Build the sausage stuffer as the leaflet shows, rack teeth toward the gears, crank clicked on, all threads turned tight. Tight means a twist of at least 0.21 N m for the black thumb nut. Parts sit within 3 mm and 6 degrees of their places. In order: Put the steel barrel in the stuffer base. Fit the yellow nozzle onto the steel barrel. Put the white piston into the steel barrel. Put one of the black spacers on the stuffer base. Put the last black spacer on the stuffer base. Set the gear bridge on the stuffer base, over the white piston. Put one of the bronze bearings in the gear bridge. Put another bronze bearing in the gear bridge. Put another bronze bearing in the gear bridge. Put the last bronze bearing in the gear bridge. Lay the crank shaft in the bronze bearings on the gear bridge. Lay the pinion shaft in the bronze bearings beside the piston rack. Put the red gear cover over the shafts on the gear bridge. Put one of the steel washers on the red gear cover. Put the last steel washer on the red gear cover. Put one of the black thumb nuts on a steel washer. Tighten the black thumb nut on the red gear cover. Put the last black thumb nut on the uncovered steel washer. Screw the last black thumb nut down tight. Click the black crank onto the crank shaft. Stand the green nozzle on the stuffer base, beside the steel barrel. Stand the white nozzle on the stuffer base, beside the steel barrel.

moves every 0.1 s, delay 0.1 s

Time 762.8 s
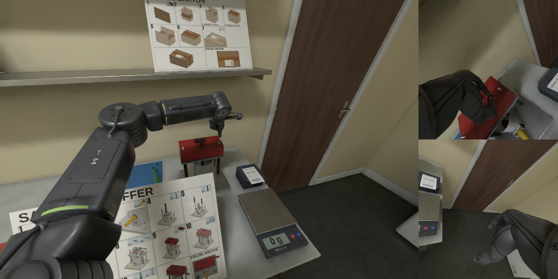C532 R612571291499600500550500587038t513505605i513574605m506536562r491534555l482533550e621548200 L510585398500600500501500400004t515474591i515452592m505463554r492464549l482465544e444542334 E530531

L504541539500499500500e535522507
L505543541
L504532530
L502517516
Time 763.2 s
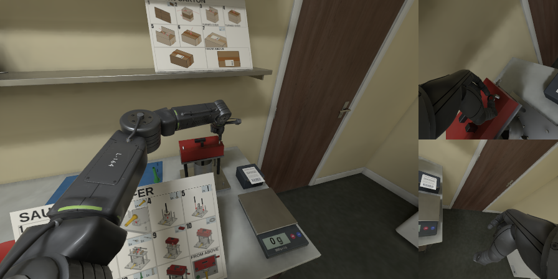C532 R612571291499600500550500587038t513505605i513574605m506536562r491534555l482533550e621548199 L512597409499600499502499400004t515474592i515452592m505463554r492464549l482465544e453547335 E530531

L499506505502500499500
hold
hold
hold
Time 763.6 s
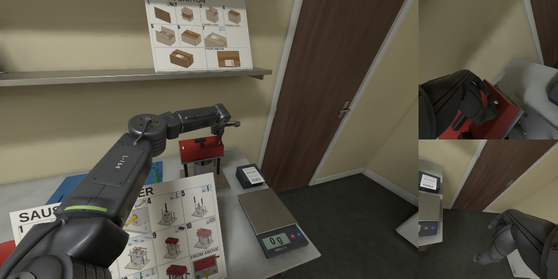C531 R612571290499600501550500587038t513505605i513574605m506536562r491534555l482533550e621548200 L512600412500600500502500400004t515474592i515452592m505463554r492464549l482465544e457550336 E530531

Lt500494496i501504498l500500499
hold
hold
hold
